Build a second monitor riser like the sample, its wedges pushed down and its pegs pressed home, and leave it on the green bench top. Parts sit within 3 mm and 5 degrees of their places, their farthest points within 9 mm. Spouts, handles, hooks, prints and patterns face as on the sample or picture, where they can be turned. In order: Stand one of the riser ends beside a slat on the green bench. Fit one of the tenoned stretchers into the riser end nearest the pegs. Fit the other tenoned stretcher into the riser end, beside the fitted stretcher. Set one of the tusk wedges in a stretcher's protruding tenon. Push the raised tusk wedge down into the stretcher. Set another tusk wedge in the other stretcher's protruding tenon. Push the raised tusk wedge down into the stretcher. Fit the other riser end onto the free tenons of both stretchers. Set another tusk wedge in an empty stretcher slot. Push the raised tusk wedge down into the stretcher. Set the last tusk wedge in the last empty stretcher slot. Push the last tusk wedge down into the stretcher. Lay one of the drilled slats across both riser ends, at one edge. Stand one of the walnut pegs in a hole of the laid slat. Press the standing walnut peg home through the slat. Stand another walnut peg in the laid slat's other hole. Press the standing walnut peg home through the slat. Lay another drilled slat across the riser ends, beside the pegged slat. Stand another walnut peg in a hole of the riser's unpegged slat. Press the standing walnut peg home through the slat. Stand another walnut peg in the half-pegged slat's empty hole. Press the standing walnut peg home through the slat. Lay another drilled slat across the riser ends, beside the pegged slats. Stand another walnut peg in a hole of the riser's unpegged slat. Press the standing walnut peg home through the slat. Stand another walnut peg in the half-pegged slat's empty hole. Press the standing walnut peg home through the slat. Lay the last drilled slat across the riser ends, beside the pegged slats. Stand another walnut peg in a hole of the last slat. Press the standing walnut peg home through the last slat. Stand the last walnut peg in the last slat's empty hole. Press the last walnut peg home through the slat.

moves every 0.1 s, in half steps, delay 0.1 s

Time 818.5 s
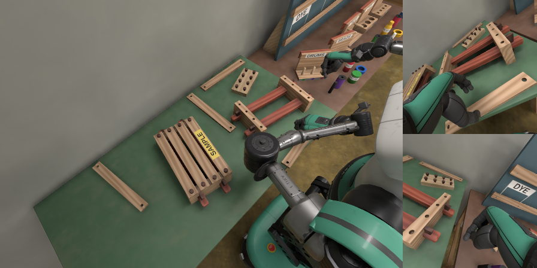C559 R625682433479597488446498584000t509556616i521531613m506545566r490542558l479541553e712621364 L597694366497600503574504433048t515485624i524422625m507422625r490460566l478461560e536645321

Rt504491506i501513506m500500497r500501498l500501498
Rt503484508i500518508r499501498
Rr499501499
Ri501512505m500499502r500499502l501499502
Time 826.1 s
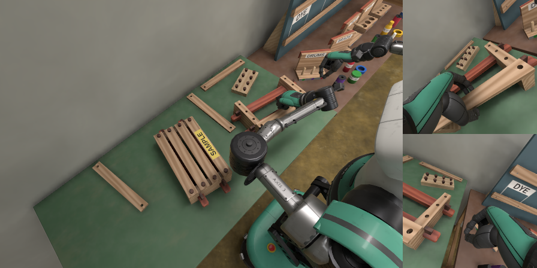C559 R625682433479597488446498584000t511542624i519548622m506544566r490542559l479540554e712621364 L580687390497600503553504415041t515481624i524425625m506425625r490459558l478460553e525636316

Rt508520490i506483490m500500497 L500460500r500500503l500500502
Rt505501501i501503501m500500497r500501497l500501498 L500456500r500500502l501500502
Rt504492506i501512506m500500497l500501498 L500464500r500500502
Rt503486508i500517507r500501498l500501498 L500482500r500500502l501500502
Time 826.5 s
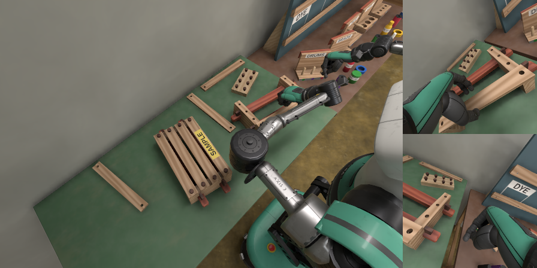C559 R625682433479597488446498584000t509554617i521533614m506545565r490543557l478541552e712621364 L580680390497600503553504415041t515481624i524425625m506425625r490460562l478461556e524632317

Rt503486507i501517507 Lr500500502l500500502
Rt502488505m500499501r500500501l501499501 Lr500500502
Rm500499503r500499503l501499503 Lr500500502
Rt502503498i500497500m500499504r500498504l501499504 B502500500
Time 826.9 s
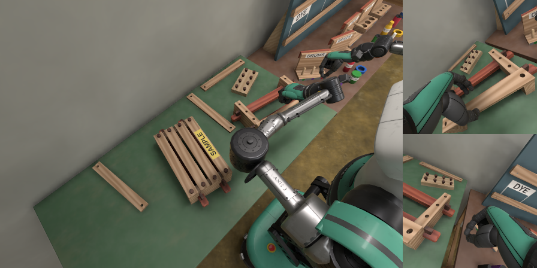C559 R625682433479597488446498584000t510541625i521549621m506545563r490543556l478542550e712621364 L580678390497600503553504415041t515481624i524424625m506425625r490460565l479461559e525631317

Rt504521490i502481492m500499504 B509500500
Rt506533480i504469482m500500501r499500500l500500501 L500500500 B519500500
Ri507472482m500501498r499501498l500501498 B527500500
Rt508519490i506484490m500500497r500501497 B530499500
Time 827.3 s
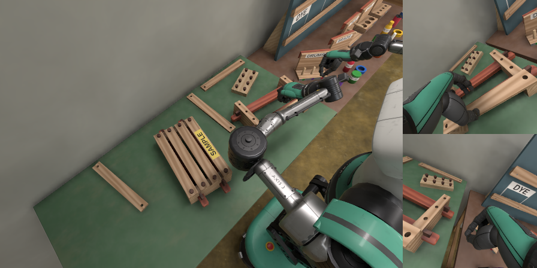C559 R624681435478597488446498584000t509543623i518546621m506544567r490541559l479541554e710621367 L579678391496600504553505415041t515481624i524424625m506425625r490460566l478461559e522631319

Rt505501501i501503501m500500497 B529499500
Rt504492506i501512506m500500497r500501498l500501498 B523500500
Rt503486508i500518508r500501498 B514500500
Rt503485507i501517507m500500498
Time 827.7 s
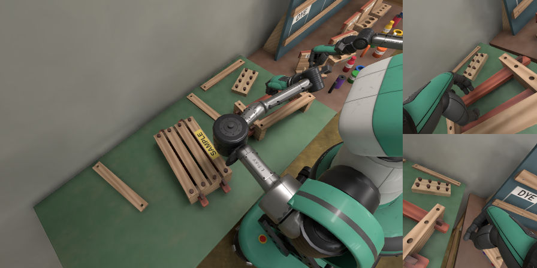C559 R614682446479597488446499584000t509552619i520535615m506545564r490543557l478542552e701621376 L568678402497600503553504415041t515481624i524424625m506425625r490460566l478461559e514631328

Rm500499501r500500501l501499501
Rt502492503m500499503r500499503l501498502
Rt502503499i500497500m500499505r500498504l501498503
Rt504521490i502481492
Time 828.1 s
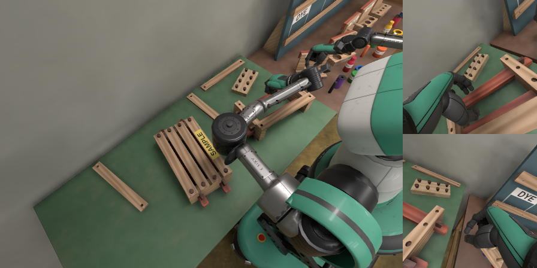C559 R614681446479597488446498584000t511539625i521551621m506545563r490543556l478542551e701621376 L568678402497600503553504415041t515481624i524424625m506425625r490460566l478461559e513631329

Rt506534480i504470483m500500501r500500501
Ri506472482m500500497r500501498l500501498
Rt507521489i506483489
Rt505501501i501502501m500500497r499501497
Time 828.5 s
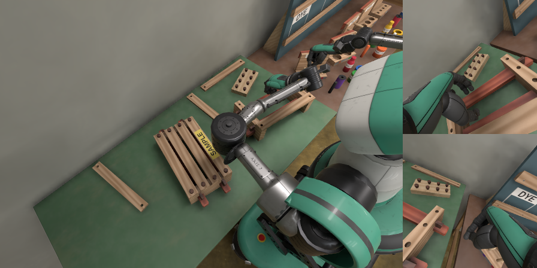C559 R613682446479597488446499584000t509554617i521533614m506545566r490542559l479541553e700621376 L568678402497600503553504415041t515481624i524424625m506425625r490460566l478461559e513631329

Rt504492506i501512506m500500497r499501498l500501498
Rt503486508i500517508r500501498 L492502507500502500500t500495500i500505500m500505500
Rt503486506i501517507r500501499 L481510522498508499500
Rt502488505m500499501r500500501l501499501 L468518538498514499500i500505500m500505500
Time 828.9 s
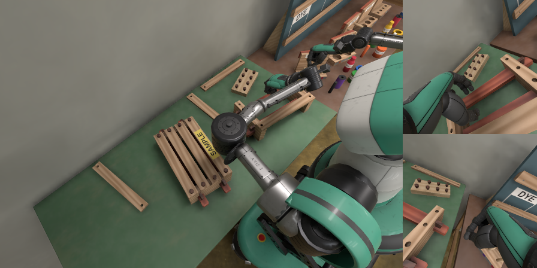C559 R614682446479597488446498584000t509550621i520539617m506545563r490543556l478542550e701621376 L567678403497600503553504415040t515481624i524425625m506426625r490460566l478461559e513631329

Ri501507503m500499503r500499503l501499503 L454524554499518497500t500496500i500505500m500505500
Rt502503499i500497500m500499504r500498504l501498504 L445530563499522497500i500505500
Rt504521490i502481492m500500503r500499503 L444532567497524497500t500496500e495512496
Rt506534480i504469482m500500501r500500501l500500501 L443530569499524497500m500502500e502510501
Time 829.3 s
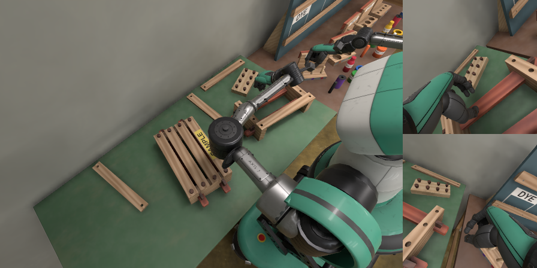C559 R614682446479597488446498584000t511539625i521551622m506544565r490542558l479541553e701621376 L559683414498600501541502409027t515475624i524432625m506433625r490460566l478461559e511635327

Rt507530481i507472482m500501498r500501498l500501498 L444530567499524497500t500499500m500501500e508514506
Rt508519490i506484490m500500497 L449528560499522497500t500497500i500502500m500502500
Rt505501501i501503501m500500497r500501497l500501498 L458522549501518498500t500499500i500499500m501500500
Rt504492506i501512506m500500497l500501498 L472514533501512498500i500499500m500499500
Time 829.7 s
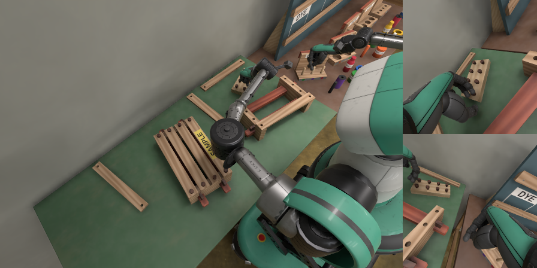C559 R614682446479597488446498584000t509556616i521532613m506545565r490542558l478541553e701621376 L548690427500600499527499404023t515473624i524434625m506434625r490460566l478461559e513637329

Rt503486508i500517508r500501498 L489506515t500501500i500499500m500499500
Rt503486507i501517507 L498500504
Rt502488505m500499502r500500501l501499501 L500498500502500501500
Ri501507503m500499503r500499503l501499503
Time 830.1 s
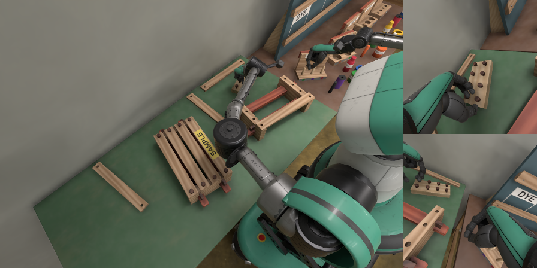C559 R614682446479597488446498584000t509546623i520544619m506545562r490543556l478542551e700621376 L543692433501600499519499402023t515472624i524434625m506434625r490460566l478461559e515639330

Rt502503498i500497499m500499504r500498504l501499503 L499506502
Rt504520490i502481492m500499503 L499518508
Rt506533480i504470482m500500501r499500500 L500528511
Rm500501498r499501498l500501498 L500532509499500502500
